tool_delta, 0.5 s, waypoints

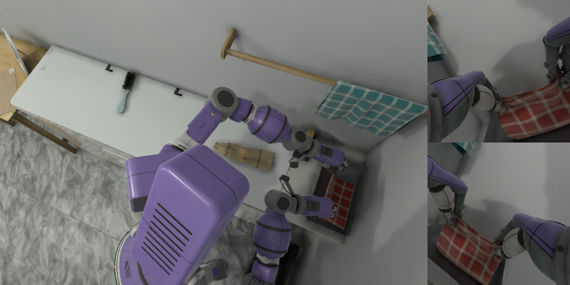R 320 1022 142, 50 87 4, 85 -48 -20, 0, tips 14 39 125, 22 51 126, 4 51 126, -13 47 122. L 375 1022 266, 43 86 -26, -85 48 20, 0, tips 16 -37 127, 23 -51 126, 4 -52 128, -13 -47 122. Base. Camera 1965, -8 93 36, 100 8 0

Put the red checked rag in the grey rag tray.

R501478508506500501500t502518493i498488495m500495497r500500500 L496523507495500499500t501476492i497513495m501509496 B500500500
